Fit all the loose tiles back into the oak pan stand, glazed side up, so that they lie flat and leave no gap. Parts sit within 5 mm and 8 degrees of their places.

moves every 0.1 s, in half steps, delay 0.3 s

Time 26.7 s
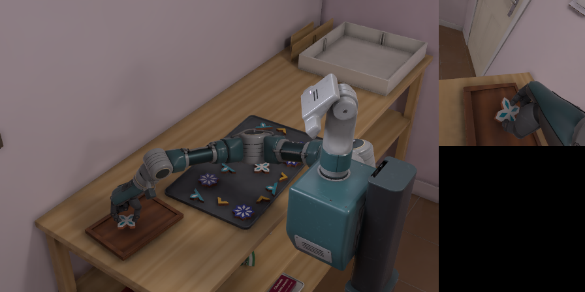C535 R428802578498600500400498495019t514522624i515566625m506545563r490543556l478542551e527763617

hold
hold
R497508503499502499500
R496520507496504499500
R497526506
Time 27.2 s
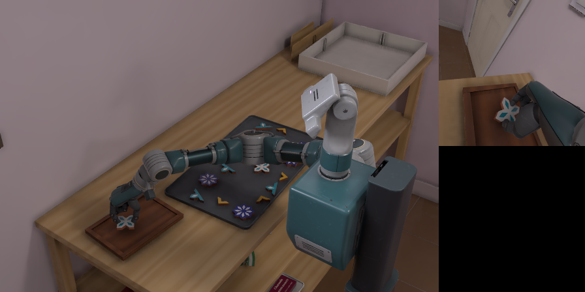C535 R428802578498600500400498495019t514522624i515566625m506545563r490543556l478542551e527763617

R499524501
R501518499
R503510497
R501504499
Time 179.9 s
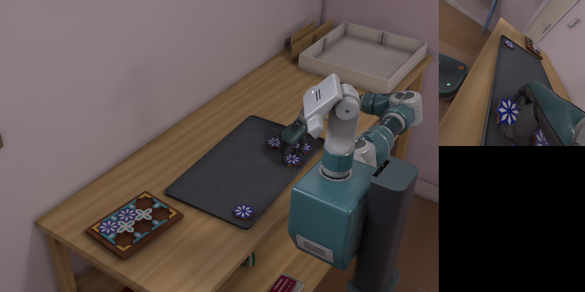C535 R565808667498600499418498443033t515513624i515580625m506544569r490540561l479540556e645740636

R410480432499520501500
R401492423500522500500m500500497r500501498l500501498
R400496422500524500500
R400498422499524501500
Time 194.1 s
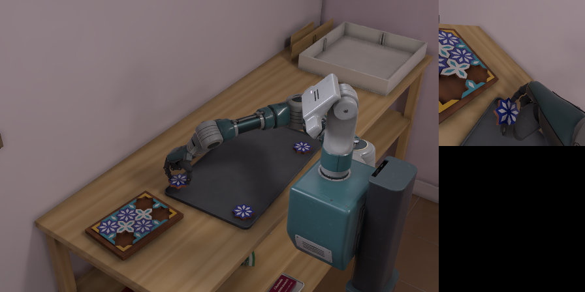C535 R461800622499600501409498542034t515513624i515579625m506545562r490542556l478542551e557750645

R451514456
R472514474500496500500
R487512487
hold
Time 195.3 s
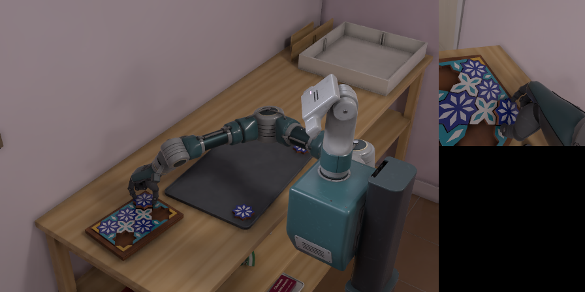C535 R440804606497600501406497534034t515513624i515579625m506545562r490542556l478542551e539753633

hold
R500502497
hold
hold
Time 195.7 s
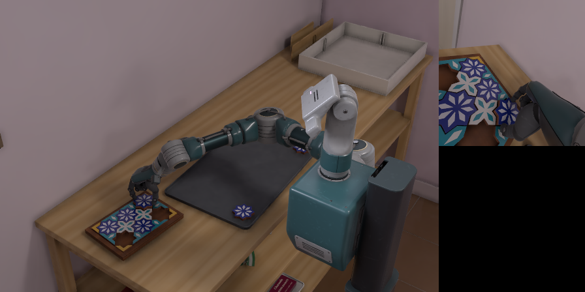C535 R440805606497600502406496534034t515513624i515579625m506545562r490542556l478542551e540753633

Rt502512499r500501499
Rt501509499i500491499
Rt500503500i500497500r499500500
Rt499500500i500501500r500499500
Rt499499500
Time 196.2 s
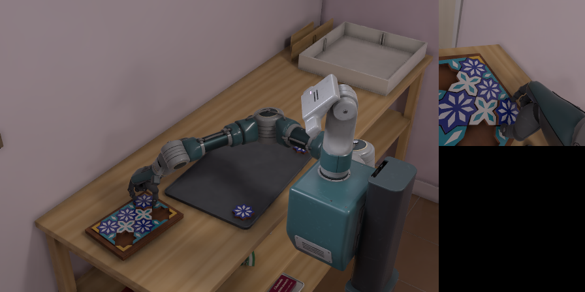C535 R440805606497600502406496534034t515513624i515579625m506545562r490542556l478542551e539753633

Rt500498500i501502500
Rt500495500i500505500m500499503r500499502l500499501
Rt500493500i500508500m500499506r500499504l500500503
Rt500495500l500499503
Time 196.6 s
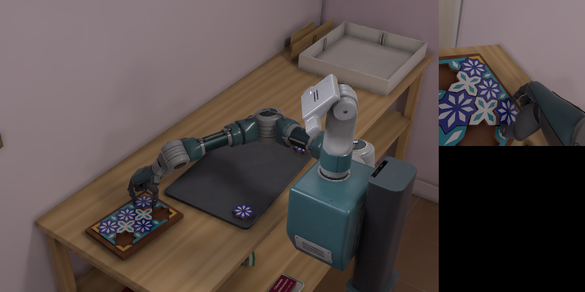C535 R440805606497600502406496534036t515512624i515580625m506545562r490542556l478542551e539753633

Rm500500506r500499506l501497504
Rm500500506l501498505
Rr500500504l500500503
Rm500500503r500500502l500501503
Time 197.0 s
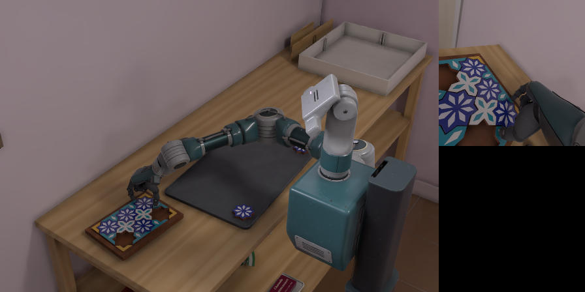C535 R440805606497600502406496534045t515505625i515588626m506544568r490541560l478541554e539753633

Rr500500502l500500502
Rr500500502
Rm500500501
R501496499
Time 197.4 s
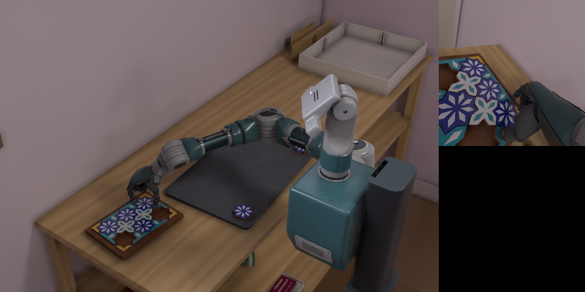C535 R440805606497600502406496534046t515505624i515588626m506544573r490540565l478539559e539753633

R504484499
R510472501
R532472516500504500500
R559480534500510500500
R587488551500514500500e573492551
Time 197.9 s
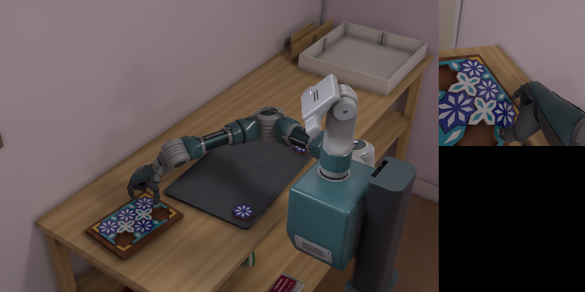C535 R440802606497600502406496534046t515505624i515588626m506544574r490540566l478539560e540752634

R604496560500516500500e590496554
R610498565499518499500e602496551
R610500565499518499500e604498543
R611500564500518497500e609498536
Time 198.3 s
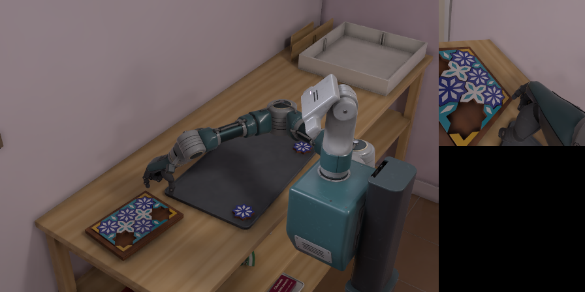C535 R458799617496600502410496543046t515505624i515588626m506544574r490540566l478539560e556751644

R611502564500518497500e613494529
R611502564500518497500e616492520
R610500565499518499500e617492510
R609500564500518500500e617486502
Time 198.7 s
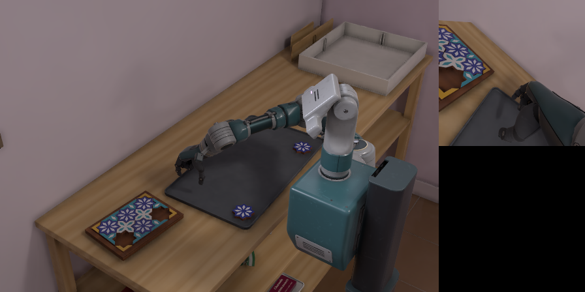C535 R482799631497600502416496555046t515505624i515588626m506544574r490540566l478539560e580750652

R609500564501518499500
R610498565500518497500
R610498565499518499500
R611500564500518500500
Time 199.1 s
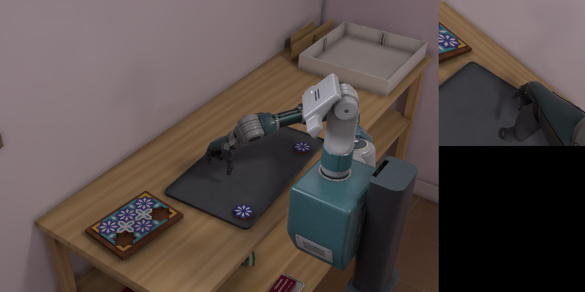C535 R503799643497600502424496564046t515505624i515588626m506544574r490540566l478539560e599748653

R610500563501518499500
R609498564500518497500
R609500564499518499500
R610500565500518500500
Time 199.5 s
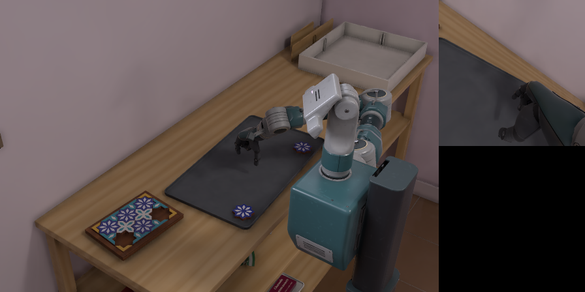C535 R530799659498600503434497575046t515505624i515588626m506544574r490540566l478539560e630744645

R610498565500518500500
R610500565501518499500e568484444
R607504563501518499500e557488446
R590512551500516500500e543494458
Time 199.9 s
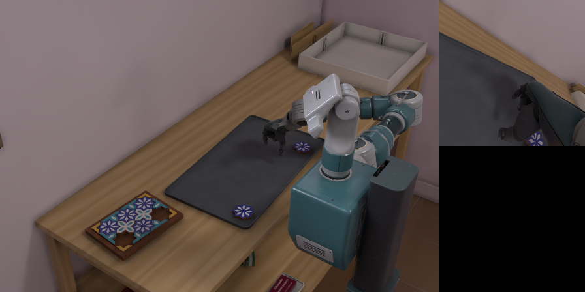C535 R554800673498600502445498583046t515505624i515588626m506544574r490540566l478539560e649738633

R569518538500512500500e526494472
R541520524
R520518511500504497500
R506510503
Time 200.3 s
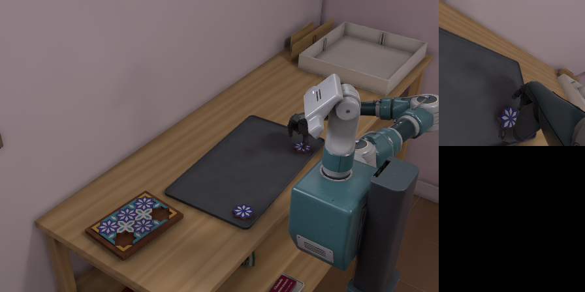C535 R574802685499600502455497589046t515505624i515588626m506544574r490540566l478539560e658737624

hold
hold
R500498497
R500502497
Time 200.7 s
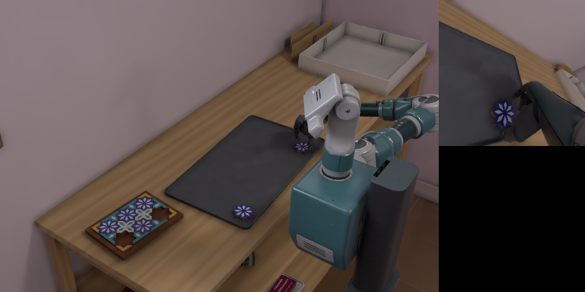C535 R577805686500600502456498590046t515505624i515588626m506544574r490540566l478539560e658736623

R501514499
R501528499
R500526497
R500514497501500501500
hold
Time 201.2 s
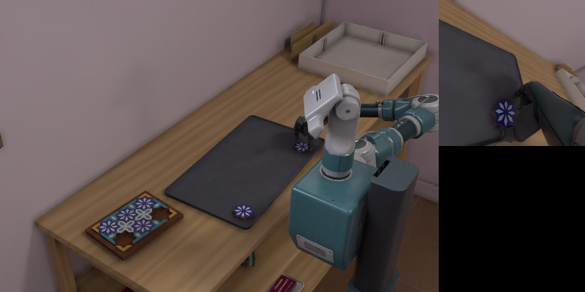C535 R577808686500600502456498590046t515505624i515588626m506544574r490540566l478539560e658736624

R500500497
hold
hold
Rt500504500i500496500
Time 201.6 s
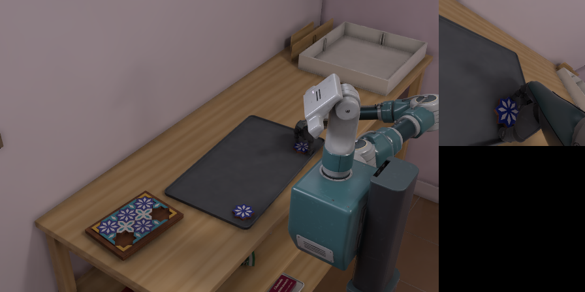C535 R577810686499600503456497590046t515505624i515588626m506544574r490540566l478539560e657736624

hold
Rt500504500i500496500
Rt500504500i500495500
hold
Rt500504500i500495500
Rt500504500i500495500
R500500497t501500500i500499500
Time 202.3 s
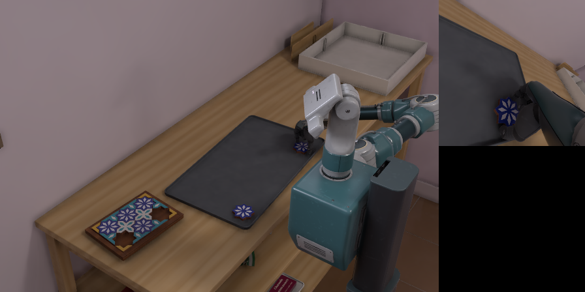C535 R577810686499600503456497590038t515510624i515582626m506544574r490540566l478539560e657736624

Rt501504500i501495500m500500499r500500499l501500499
Rt501509499i501491499m500500497r500500497l501500497
Rt500511499i501488499
Rm500500497r500500497
R499490496t500512499i501487499m500500497r500500497l501500497
R499476496m500500497
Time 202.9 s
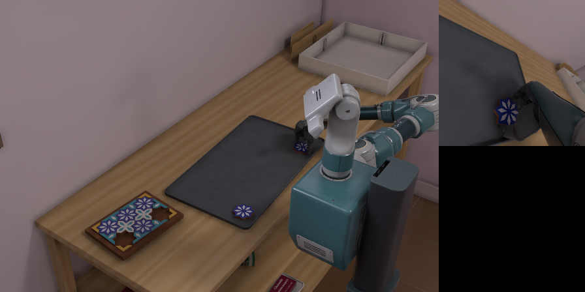C535 R577810686499600503456497590034t516512624i515579625m506544572r490540564l479539557e657736624

R487462490t500513499i501488498m500500497r500500497
R468454473m500500497r500500497l500500498
R441460452
R417474433m500500497r500501497l500501498
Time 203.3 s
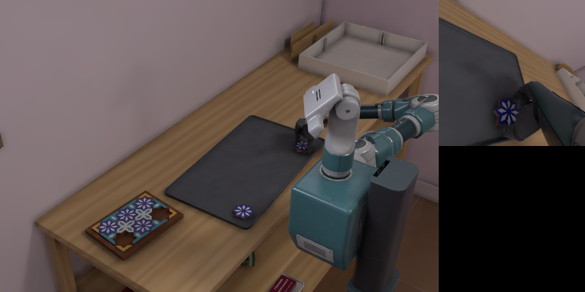C535 R576806686499600503456497590034t515512624i515579626m506544568r490540561l479539555e658736624

R403488425
R398496420m500500497l500501499
R398498420
R400498419t501513499m500501498r499501499l500501499
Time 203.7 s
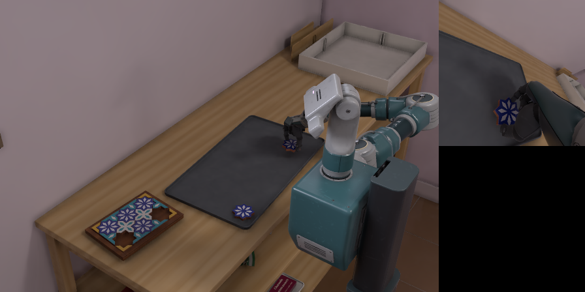C535 R560800673499600503456497590034t515512624i515579625m506544565r491541557l479540552e651738631

R400500419
R400500419e381524553
R400498419499500499500r500502499e374518546
R400496419e366520535
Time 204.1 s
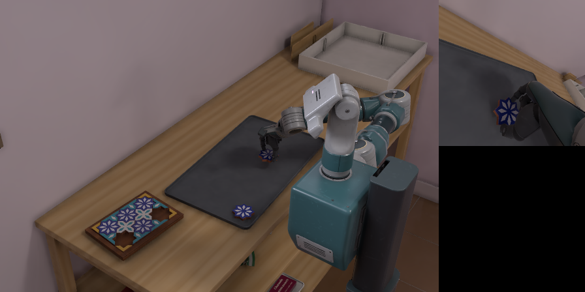C535 R538800657499600503456497590035t515512624i515579625m506545563r490541557l479541551e631744645

R401498418e361520522
R403500419e357520507
R403500419e359516494
R400498419e361512482
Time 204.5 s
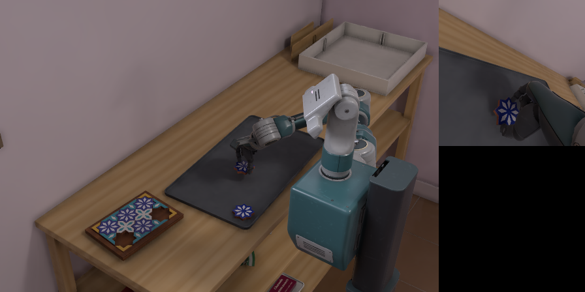C535 R516800640500600502457498590035t515512624i515579625m506545563r490543556l478541551e601748653

R400498419e369510473
R400498419e374512461
R403498419e381512451
R403498419e386506442
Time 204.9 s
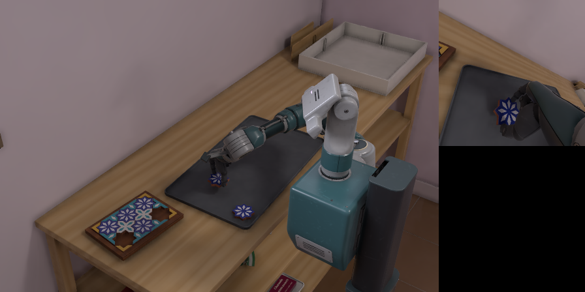C535 R494800624500600502457498590035t515512624i515579625m506545563r490543556l478541551e571751650

R401498420e391502433
R401500420e397500425
R411504428
R428508439500502503500
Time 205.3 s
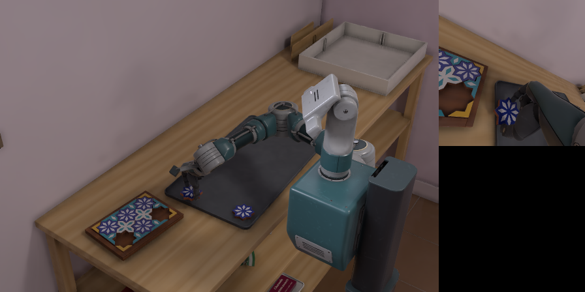C535 R472800607500600502457498590035t515512624i515579625m506545563r490543556l478541551e545752638

R449512457
R472514474
R487510487
R496504496
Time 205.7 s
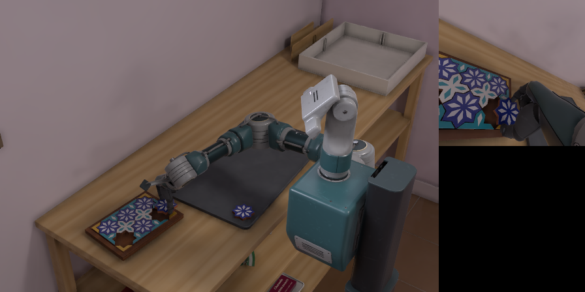C535 R455802594500600502458498591035t515512624i515579625m506545563r490543556l478541551e530754624

hold
hold
hold
hold
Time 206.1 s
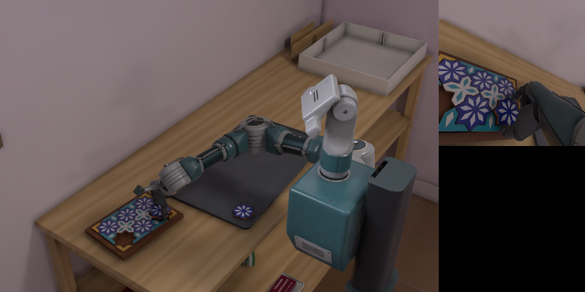C535 R454803593499600502458498591035t515512624i515579625m506545563r490543556l478541551e529755622

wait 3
R501502501501498501500
R501506501503498503500
R503506500
R501504499
R500504497
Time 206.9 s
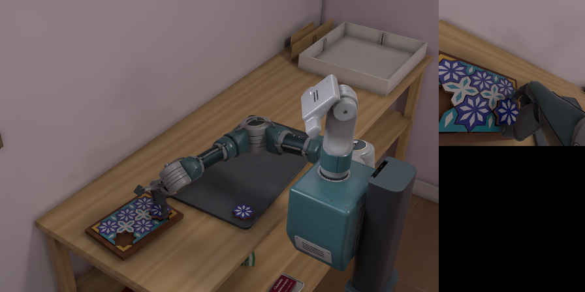C535 R454804594499600503457497590035t515512624i515579625m506545563r490543556l478541551e529755623

hold
hold
hold
R501500499t501506500i500494500
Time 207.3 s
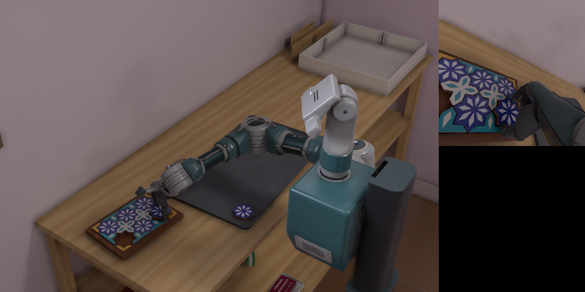C535 R454805594498600503457496590035t515512624i515579625m506545563r490543556l478541551e529756623

Rt501500500i500499500
Rt500499500i500501500
Rt499498500i500501500
Rt499498500i500502500
Rt500497500i500505500m500499502r500499501l500499501
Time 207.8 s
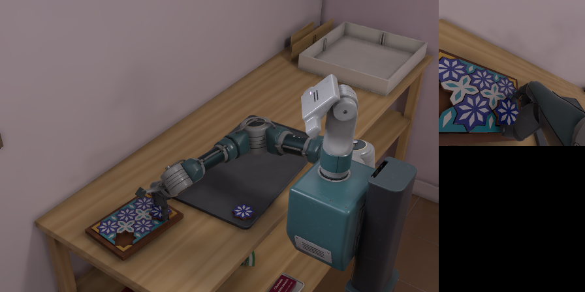C535 R454805594498600503457496590037t516510625i515580625m506545563r490543556l478541551e529756623

Rt500495500i500508500m500499505r500499502l501498503
Rm500500506r500498506l500498505
Rm500500506r500499504
Rm500500506r500497504
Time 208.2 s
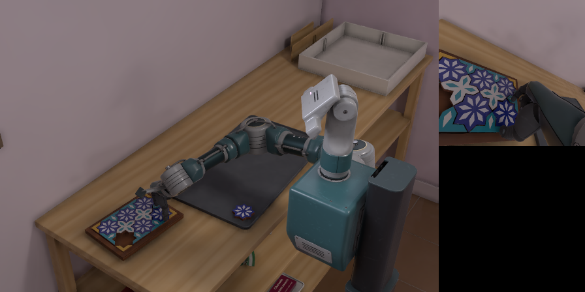C535 R454805594498600503457496590040t515508625i515583625m506545563r490543556l478541551e529756623

Rm500499505r500499505l501500502
Rm500499504
Rl501500502
Rm500500501l500500502
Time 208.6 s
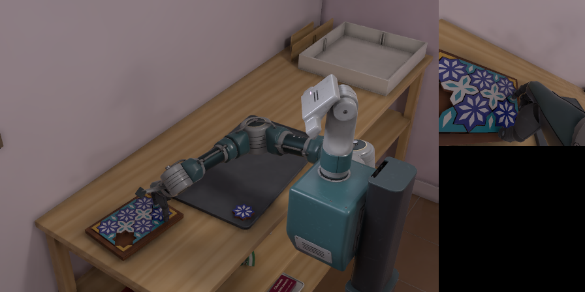C535 R454805594498600503457496590046t515505625i515588625m506544572r490539563l478539556e530756623

Rr500500501
R501492496
R503478497l500500501
R517472500500490500500e514484520
R540478503497474500500e537480545
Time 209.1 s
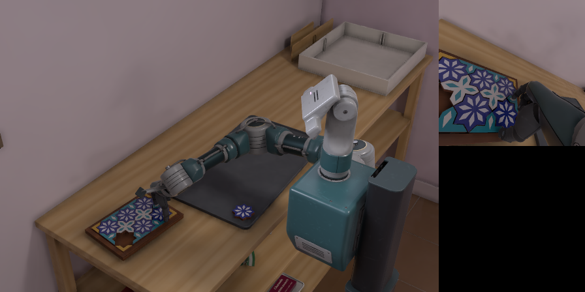C535 R454805594498600503457496590046t515505625i515588625m506543574r490540566l479539559e529756623

R565486506494460497500e562488565
R585494509492450497500e587498577
R595498507490444499500e607502580
R598500507492442500500e620502575
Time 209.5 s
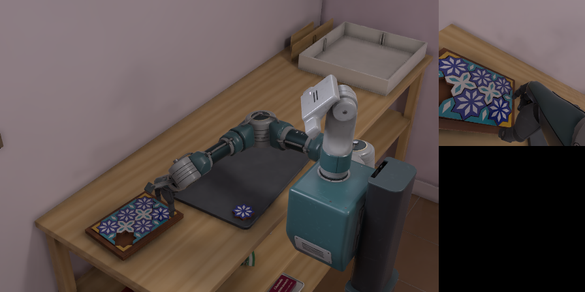C535 R459800594498600502446497584046t515505625i515588625m506543574r490540566l478539560e533753627

R595500507492440500500e627500566
R593500506490440501500e634496556
R593498506489442503500e638490543
R595498507489442503500
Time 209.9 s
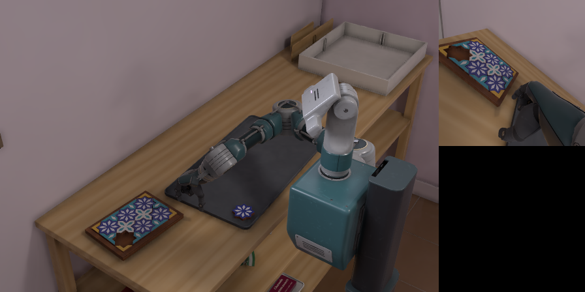C535 R482800596499600494413502550046t515505625i515588625m506543574r490540566l478539560e562752646

R593500509489440503500
R593504509487440504500
R583508507487448504500
R566516505490460504500
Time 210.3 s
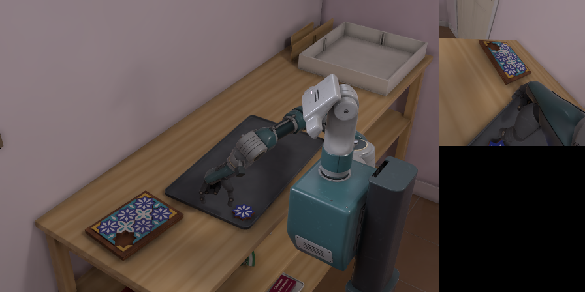C535 R503800597502599487400503508046t515505625i515588625m506543574r490540566l478539560e592750653

R544520504493472504500
R524522502496484501500
R511516500499492499500
R504508499
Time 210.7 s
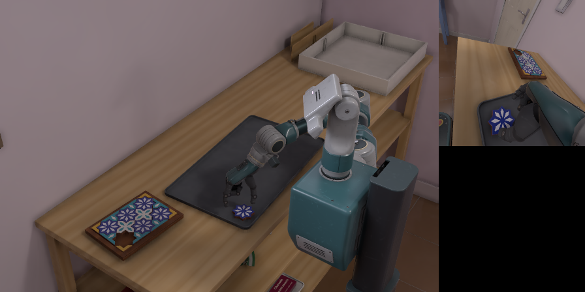C535 R517802598503598481402499478046t515505625i515588625m506543574r490540566l478539560e609748652

hold
R500500497500500500500
hold
R500508497
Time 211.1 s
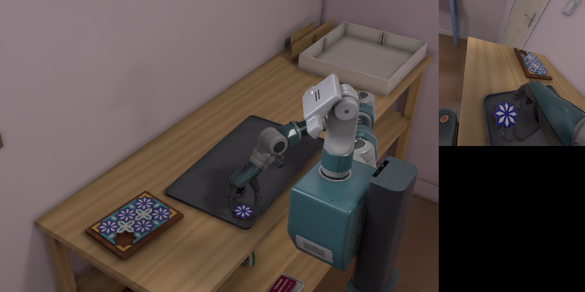C535 R519805598504598480404498473046t515505625i515588625m506543574r490540566l478539560e613749651

R500522500
R500528500
R500520497
R500510497
hold
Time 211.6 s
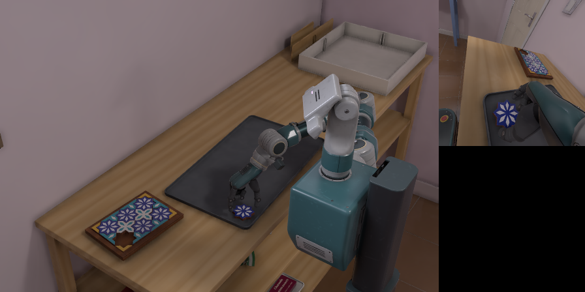C535 R519807599504598480404498473046t515505625i515588625m506543574r490540566l478539560e613750651

hold
hold
Rt500504500i500495500
hold
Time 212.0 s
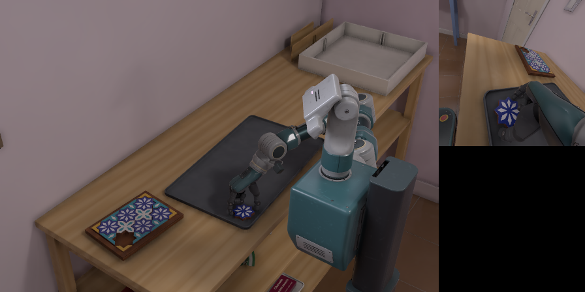C535 R519810599504598480404498473046t515505625i515588625m506543574r490540566l478539560e613751651

Ri500495500
Rt500503500i500495500
Rt500503500i500495500
Rt500503500i500495500
Rt500503500i500495500
Rt500501500i500498500
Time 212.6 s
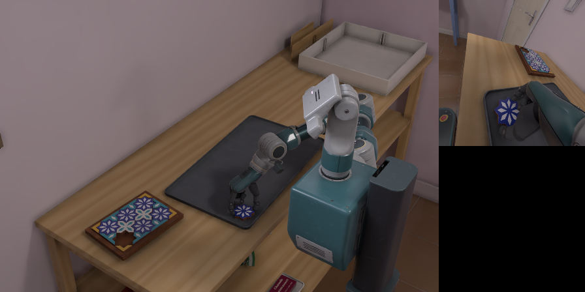C535 R519810599504598480404498473037t515509625i515581625m506543574r490540566l478539560e613751651

Rt501505500i501494500m500500498r500500499l501500499
Rt501510499i501490499m500500497r500500497l501500497
R500492497t501512499i501489498m500500497
R500478497t500513499i501488498m500500497r500500497
R489464491500502500500t500513499i501488498m500500497r500500497l501500497
R466456483500506500500m500500497r500500497
R435460471500512500500m500500497r500500497e425492512
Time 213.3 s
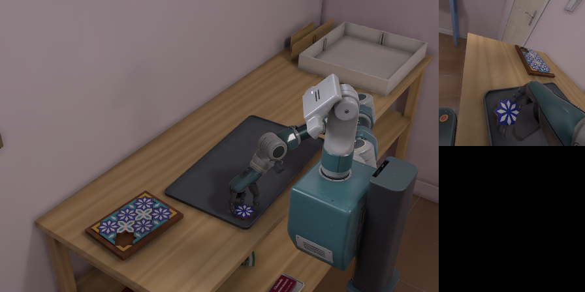C535 R519809599504598480404498473034t515511624i515578625m506544571r490540564l479539557e613750651

R407474460500518500500m500500497r500500497l500500498e388502509
R391486456500522500500
R388494453500524500500t501513499m500500497r500501497l500501498
R388498453501524501500
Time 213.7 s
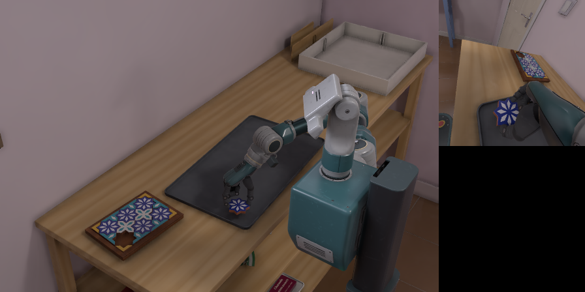C535 R509801595503598480402498479034t515511624i515578625m506544568r491540560l480539554e598749653

R387500451501524501500
R387500451501524501500m500501498r499501499l500501499e379508460
R387500451501522501500
R387498454501522501500
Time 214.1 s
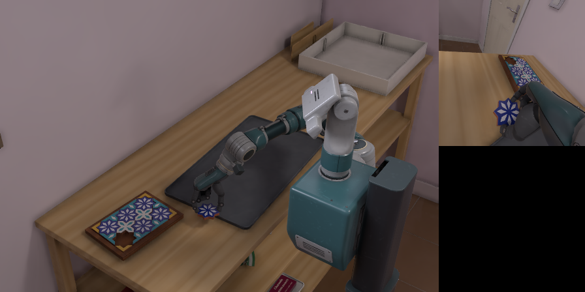C535 R484800586499598480400499496034t515511624i515578625m506544564r491540557l479540552e569754649

R387498454501524501500r500502499l500501499
R387500454501524501500
R387502454500524503500e408502419
R398506457500522503500e420498419
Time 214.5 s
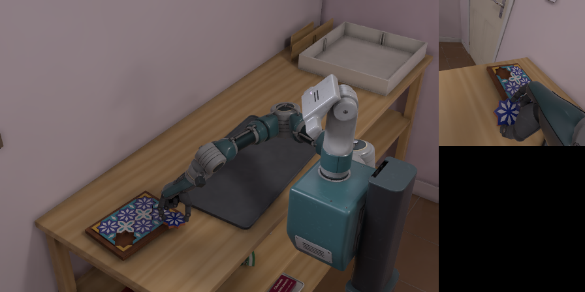C535 R459800577496598480401499513035t515511624i515578625m506545563r490541557l479541551e545755637

R417510464501518501500
R442512476501512501500
R466514489501508501500
R484512496
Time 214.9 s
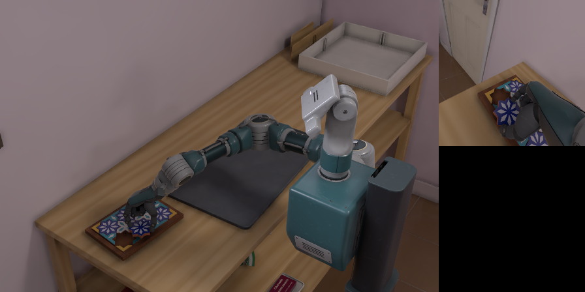C535 R436801568493598481404499529035t515511624i515578625m506545563r490543556l478542551e527755620

hold
hold
hold
R501500499
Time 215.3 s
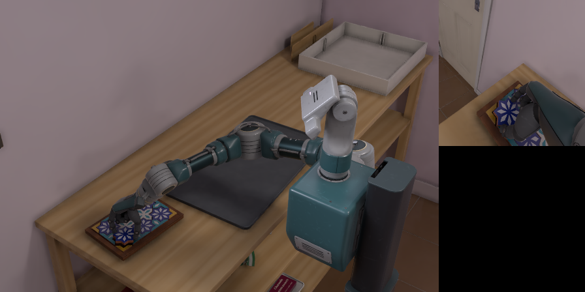C535 R429803566492598482406498534035t515511624i515578625m506545563r490543556l478542551e524756615

hold
R500502500500502503500
R499506501
R499508501499502501500
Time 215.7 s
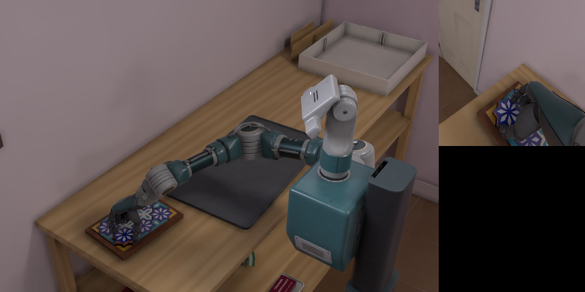C535 R429803566491598482406498534035t515511624i515578625m506545563r490543556l478542551e524756615

R500506500
hold
R501500499
hold
